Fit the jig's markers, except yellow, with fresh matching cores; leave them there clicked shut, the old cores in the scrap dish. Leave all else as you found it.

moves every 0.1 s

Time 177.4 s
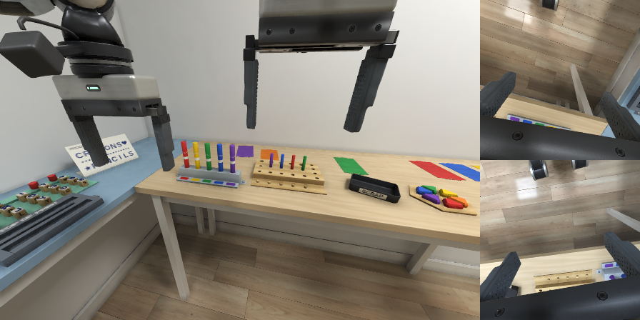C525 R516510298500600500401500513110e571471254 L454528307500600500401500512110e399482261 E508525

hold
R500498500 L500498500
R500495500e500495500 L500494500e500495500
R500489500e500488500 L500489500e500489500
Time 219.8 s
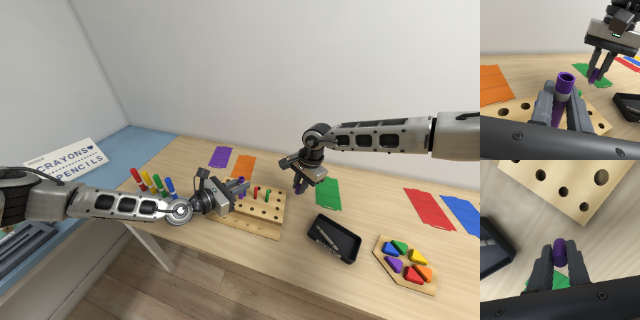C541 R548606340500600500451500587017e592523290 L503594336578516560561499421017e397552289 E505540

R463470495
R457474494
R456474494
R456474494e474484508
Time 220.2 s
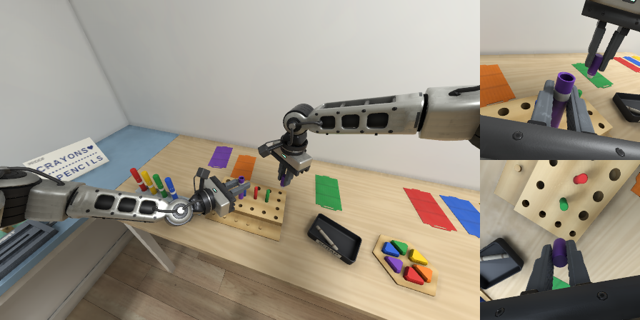C541 R531594338500600500451500587017e583517293 L503594336578516560561499421017e397552289 E505540

R457474494
R457475494
R457475494
R457474494
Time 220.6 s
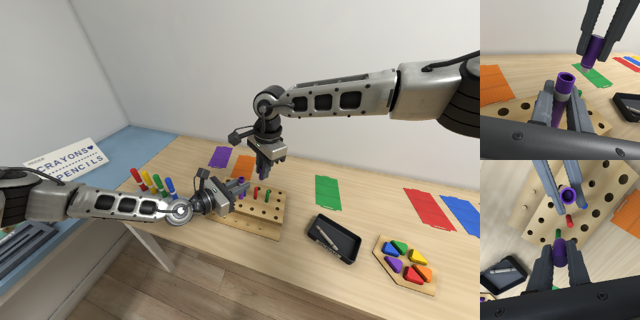C541 R512583335500600500451500587017e570511296 L503594336578516560561499421017e397552289 E505540

R459476494
R470489496
R483500498
R494504500
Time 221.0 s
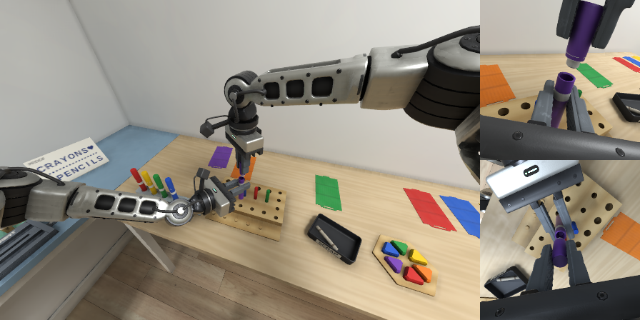C541 R499577333500600500451500587017e560509297 L503594336578516560561499421017e398552289 E505540

hold
hold
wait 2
R500501499500500499500
R500503499
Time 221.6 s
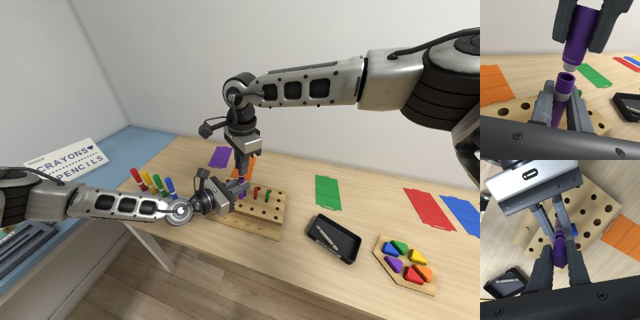C541 R498578333500600500451500587017e560509298 L503594336578516560561499421017e397552289 E505540

R499506500
R500509500
R500508500
R500507500
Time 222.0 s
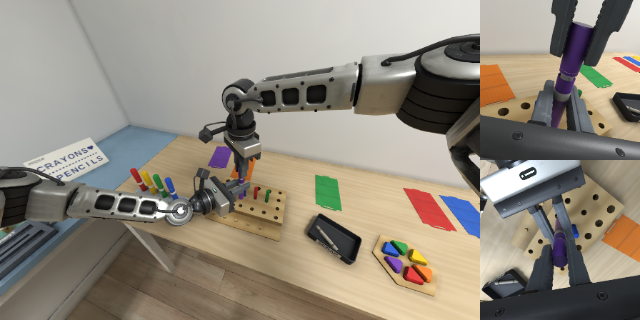C541 R498581333501600500451500587017e559511298 L503594336578516560561499421017e397552289 E505540

R500507500 L500497500
R500508500 L500495500501500499500
R500511500 L501491500
R501514500 L501488501502500498500
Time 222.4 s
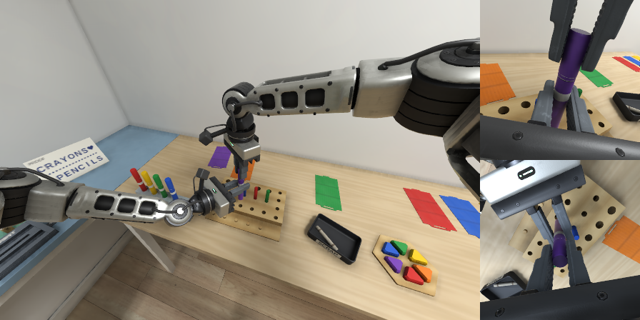C541 R498582333500600500451500587017e559512298 L502595336578517560561499421017e397552289 E505540

R501514500501500499500
R502512500
R502508500 L502490500
R502503500e498498500 L502493500502500499500
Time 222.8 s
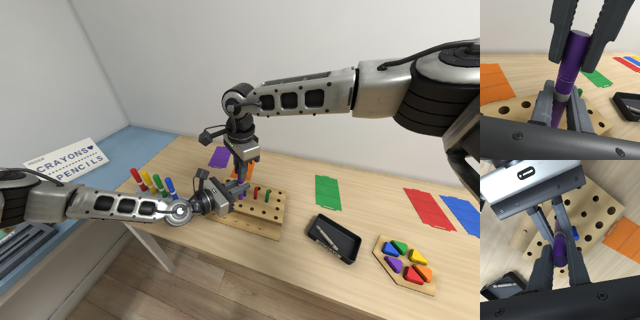C541 R498582333501600500451500587017e559512298 L502595336578516561561499421017e397552289 E505540

R501499500e499496499 L502496500501500500500
R501496500e499496499 L501499500
R500497499
L499503500499500501500
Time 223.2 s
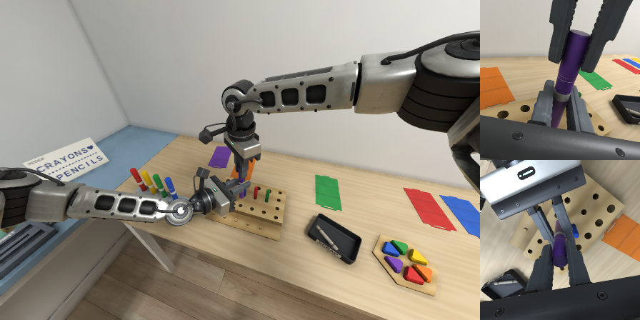C541 R498581333501600501451500587017e559510298 L503593336578515561561500421017e397552289 E505540

hold
hold
R500499500499500500515
hold
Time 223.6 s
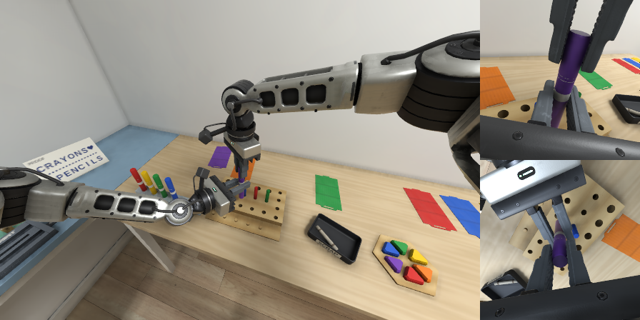C541 R498581333501600500451500587029e559510298 L503593336578515561561500421017e397552289 E505540

R500499500500500500500
hold
R500499500
R500494500
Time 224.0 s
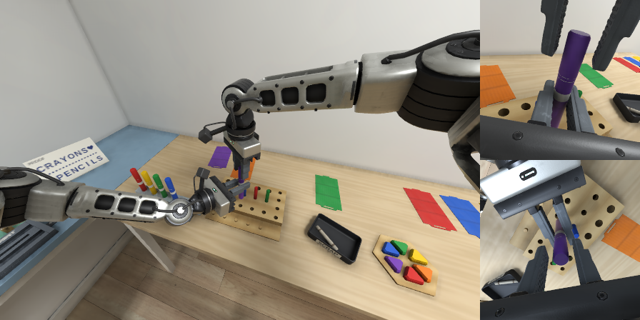C541 R498580333501600500451500587032e559510298 L503594336578516561561500421017e397552289 E505540

R500487500
R500480500
R500477500 L498500499
R500483500 L486500498500495500500e493496495
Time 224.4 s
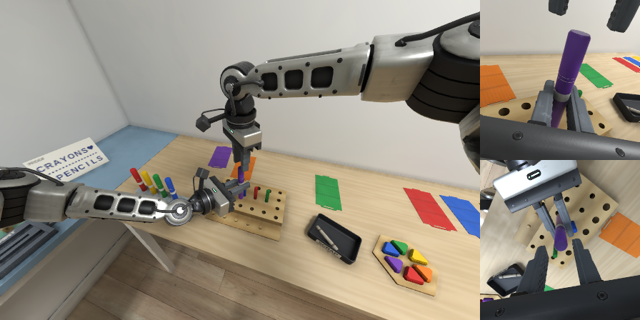C541 R498572333501600500451500587032e559506297 L502594336577516561562499422017e397552289 E505540

R500491501500500501500 L471500497500490500500e486495489
L457500496500486500500
L448500494500483500500
L444499493500481500500
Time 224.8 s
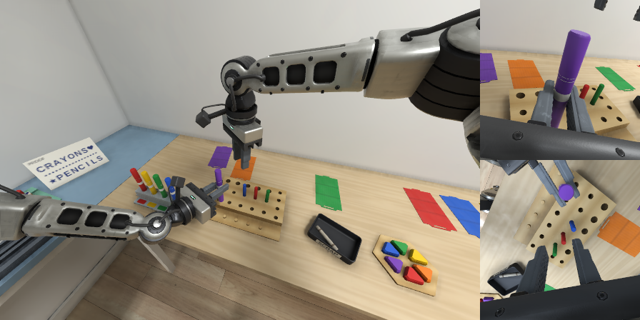C541 R498571333500600500451500587032e560506296 L482594334562516577578499438017e388550280 E505540

L444500493500481500500
L444500493500481500500e479492472
L446500495500482500500e482490475
L456500505500484500500e489493484
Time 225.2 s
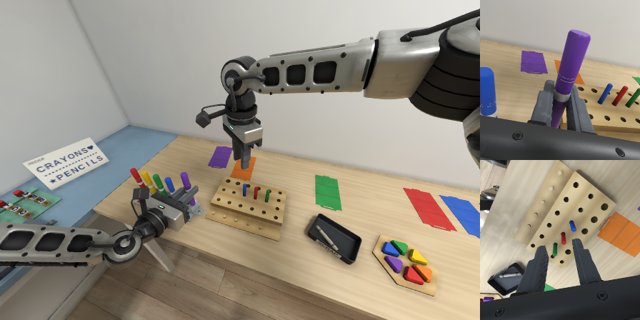C541 R498571333500600500451500587032e560506296 L459594331539517591592499461017e379547268 E505540

L469501514500487500500e495496494
L485505515500493500500
L497510510
L501508505
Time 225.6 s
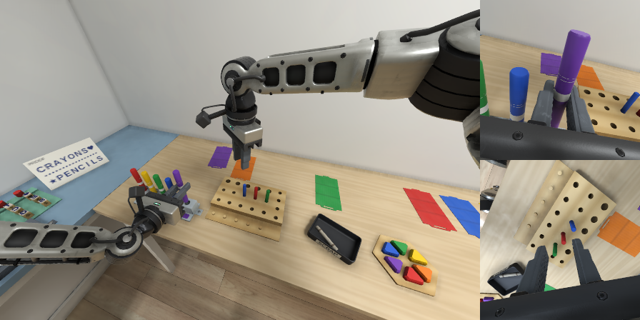C541 R498571333500600500451500587032e560506296 L453597336530517594595499469017e379547268 E505540

hold
L501500500
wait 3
L500501500
L500503500
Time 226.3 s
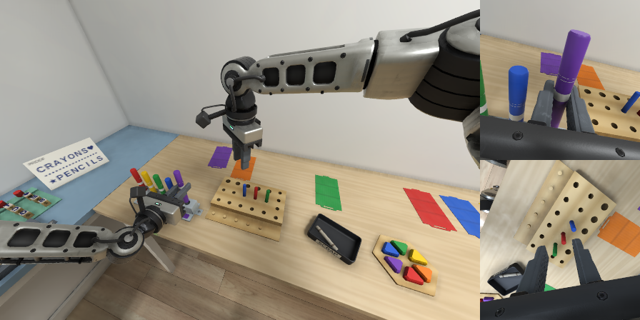C541 R498571333500600500451500587032e560506296 L453597336531517594595499469017e379547268 E505540

L500504500
L500506500501500500500
L500510500
L500515500
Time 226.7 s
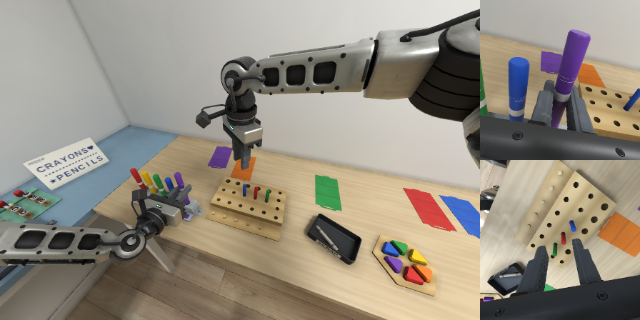C541 R498571333500600500451500587032e560506296 L453600336531516594595500469017e380549269 E505540

L500517500
L500517500
L500514499
L500511500
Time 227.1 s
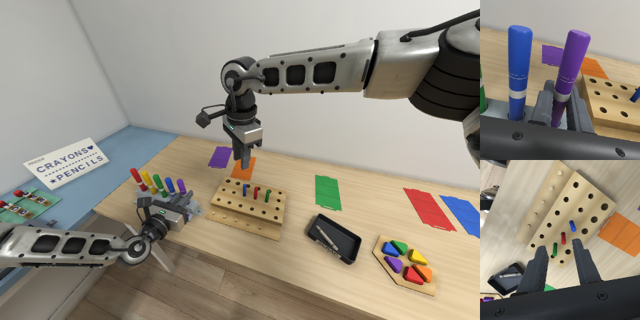C541 R498571333500600500451500587032e560506296 L453607336531515594595500469017e382553270 E505540

L500509500499500500500
L500508500498500500500
L500511499497500501500
R500501501499500500500 L500514499496500501500
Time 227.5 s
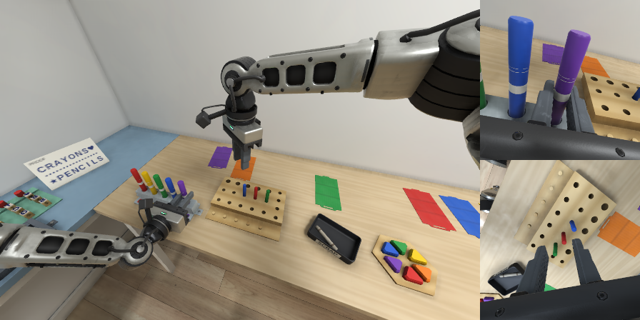C540 R498571333500600501451500587032e560506297 L453608337530515594595500469017e383554271 E505540

L500514499
hold
L500510499497500500500
L500506499498500500500
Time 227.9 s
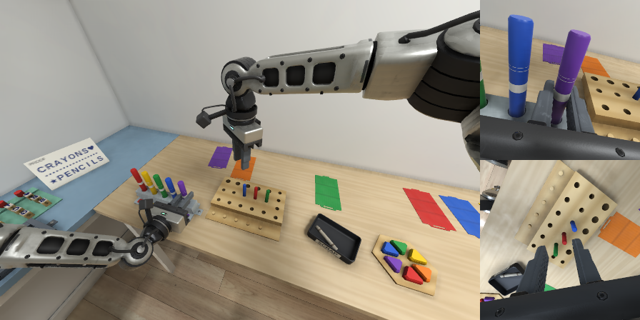C540 R498571333500600500451500587032e560506297 L453608337530515594595500470017e383554271 E505540

R500500501 L500502500
L500499500499501500500e500496502
L500498500
hold
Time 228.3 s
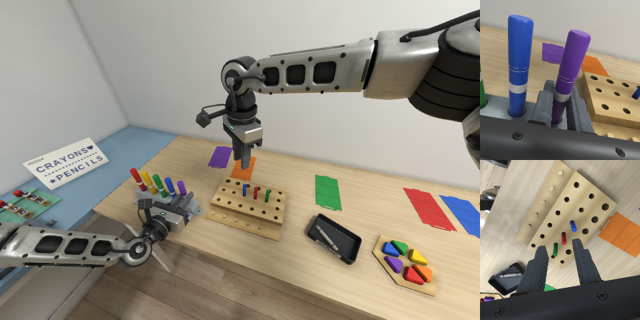C541 R498571333500600500451500587032e560506296 L453608336531516594595500469017e383553271 E505540

hold
L500498500500500500514
hold
hold
hold
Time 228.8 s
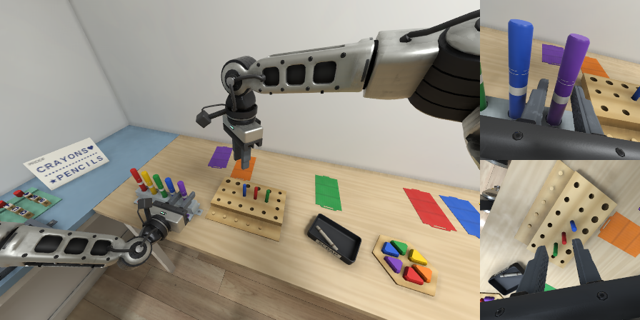C541 R498571333500600500451500587032e560506297 L453607337531515594595500469031e382553271 E505540

L499501496
L497500491
L495500484
L493500479
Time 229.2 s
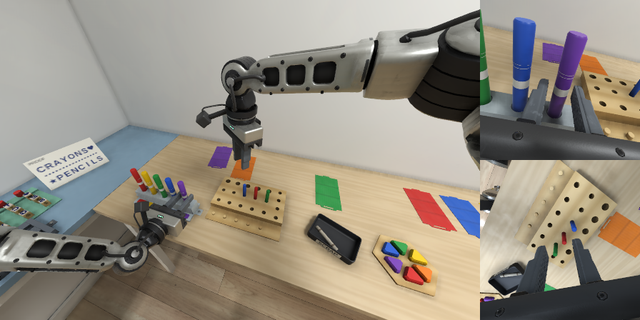C541 R498571333500600500451500587032e560506296 L452607333531516594595500469031e381552269 E505540

L486501478
L476501480501499500500
L472502493
L477502515501500499500
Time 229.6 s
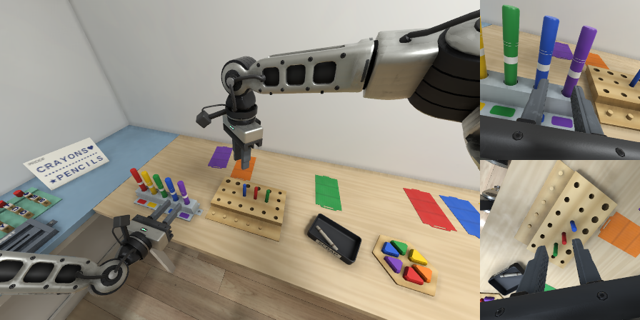C541 R498571333500600500451500587032e560506297 L443608325530515594595500470031e376549262 E505540

L487501529
L499501529501500500500
L506500524
L506500518e507502513
